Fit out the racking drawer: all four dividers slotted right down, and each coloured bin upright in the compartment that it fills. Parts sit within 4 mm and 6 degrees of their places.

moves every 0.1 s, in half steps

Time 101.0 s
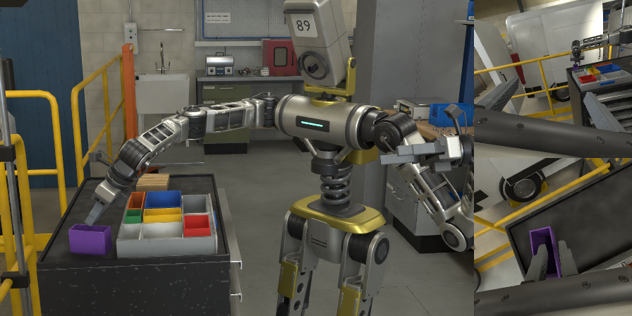C515 R408627564444582510517500599020e468577624 L580574523400507495498541591110e642633561

R500526500
R500518500
hold
hold
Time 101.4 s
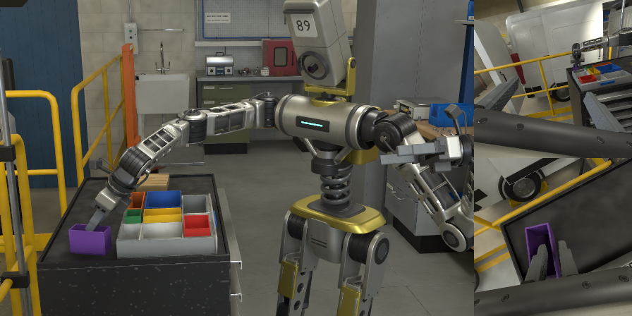C515 R408632564444582510517500599020e468579624 L580574523400507495498541591110e642633561

R500500500500500500480
hold
hold
hold
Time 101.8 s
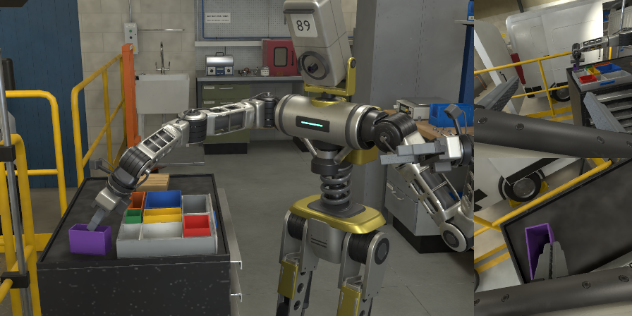C515 R408632564444582510517500599002e468579624 L580574523400507495498541591110e642633561

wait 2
R500490500
R502476500
R502458500500496500500
R502446498500492500500
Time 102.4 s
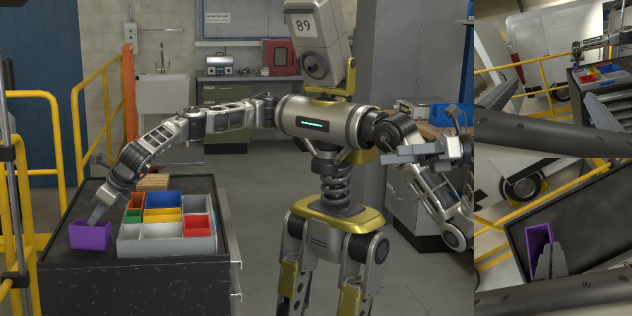C515 R409629564444582510517500599002e467577625 L580574523400507495498541591110e642633561

R504444498500480500500
R510448496498466500500
R514462497498452500500
R518478493500442500500
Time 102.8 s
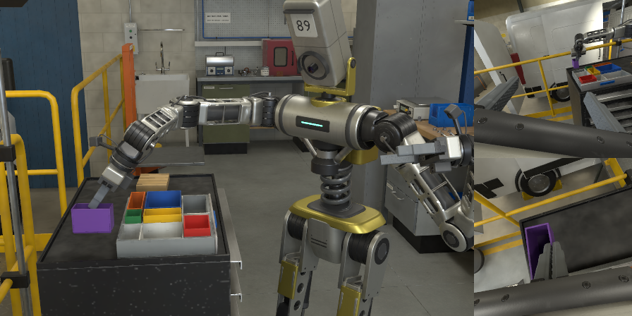C515 R411617563443582495492501600002e461571635 L580574524400507495498541591110e642633561

R522488491500436500500
R524492491500432500500
R524492495500430500500
R526494495500432498500
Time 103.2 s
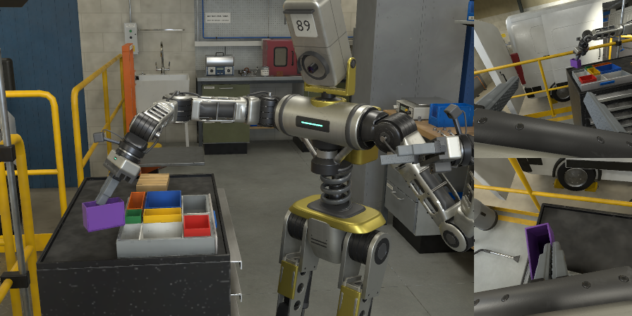C515 R416614561452582468446500584002e455570650 L580574524400507495498541591110e642633561

R528494495500432498500
R528494493500430500500
R528492495500430500500
R530492497500432500500
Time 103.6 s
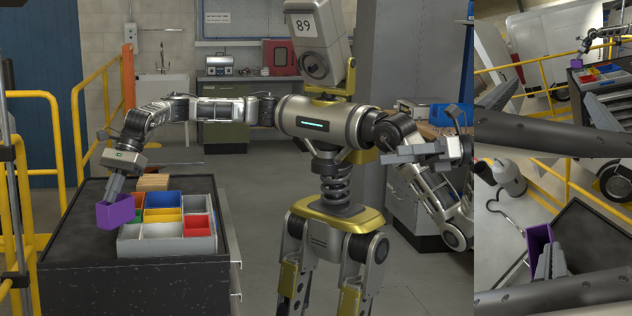C515 R422613560474582449412501547002e452573658 L580574524400507495498541591110e642633561

R530494499500434500500
R528496501500436500500
R522502501500446500500
R518504501500458502500
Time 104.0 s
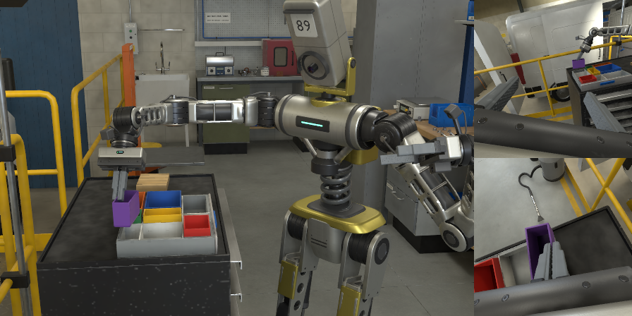C515 R428612560499582442400501503002e452576659 L580574524400507495498541591110e642633561

R512508500500474502500
R506508500500488500500
hold
R500500500500498500500
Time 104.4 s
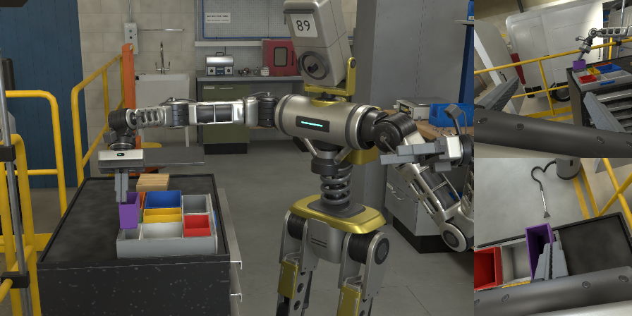C515 R429614560506582443400501491002e452577658 L580574523400507495498541591110e642633561

hold
R500500500
R500502500
R500506500
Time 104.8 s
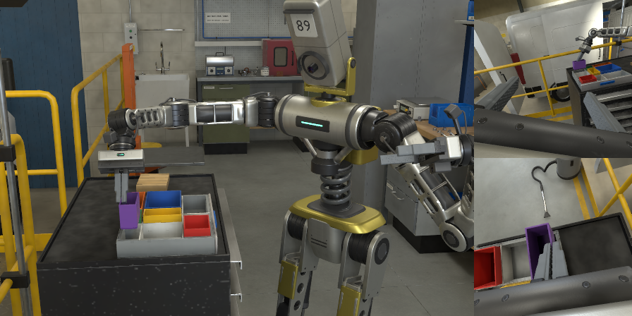C515 R429614560506582443400501490002e452577658 L580574523400507495498541591110e642633561

R500512500
R500524500
R500534502
R500534502
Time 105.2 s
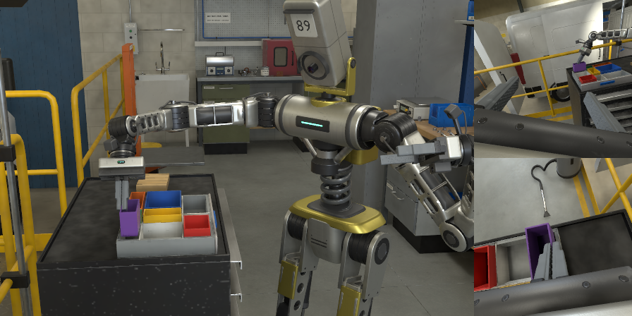C515 R429619560506582443400501490002e452580659 L580574523400507495498541591110e642633561

R500532500
R500536500
R500540500
R500538500
